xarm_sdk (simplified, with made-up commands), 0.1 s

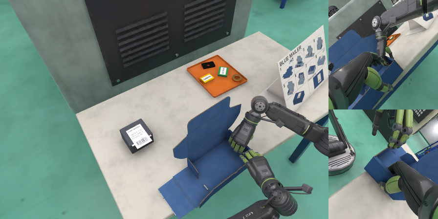R 535 -115 32, 1 1 -100, -33 94 0, 3, tips 17 40 123, 21 59 124, 5 55 125, -12 52 120, -27 55 109. L 423 -59 103, 39 -16 -91, -84 35 -42, 80, tips 15 0 125, 21 -94 126, 4 -94 125, -12 -95 121, -28 -96 107. Base. Camera 223 414 989, 56 -29 -77, -52 -85 -6
right.set_servo_cartesian([534.6, -115.3, 32.4, 179.8, 0.8, -160.5])
right.set_gripper_position(24)
right.move_thumb(17.2, 39.6, 123.5)
right.move_index(20.5, 59.3, 124.3)
right.move_middle(4.8, 55.4, 125.0)
right.move_ring(-11.7, 51.5, 120.4)
right.move_little(-27.1, 54.8, 108.7)
left.set_servo_cartesian([422.7, -59.3, 103.3, -155.1, 0.0, -112.4])
left.set_gripper_position(707)
left.move_thumb(15.2, 0.5, 124.7)
left.move_index(20.8, -94.2, 125.6)
left.move_middle(4.0, -94.5, 125.3)
left.move_ring(-12.2, -95.0, 121.4)
left.move_little(-28.2, -96.0, 106.6)
base.move(0.0, 0.0, 0.0)

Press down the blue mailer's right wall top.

right.set_servo_cartesian([534.5, -115.2, 32.4, 179.9, 0.8, -160.5])
right.set_gripper_position(0)
right.move_thumb(12.4, 68.7, 108.5)
right.move_index(20.0, 41.0, 116.6)
right.move_middle(5.0, 46.2, 120.7)
right.move_ring(-12.0, 49.7, 119.7)
right.move_little(-27.2, 54.8, 108.7)
left.set_servo_cartesian([426.5, -81.4, 103.3, -154.7, -0.2, -115.4])
left.move_thumb(15.4, 0.5, 124.8)
left.move_index(20.8, -94.4, 125.6)
left.move_middle(4.0, -94.3, 124.5)
left.move_ring(-12.2, -94.8, 121.4)
left.move_little(-28.2, -97.0, 106.5)
base.move(0.1, 0.0, 0.0)
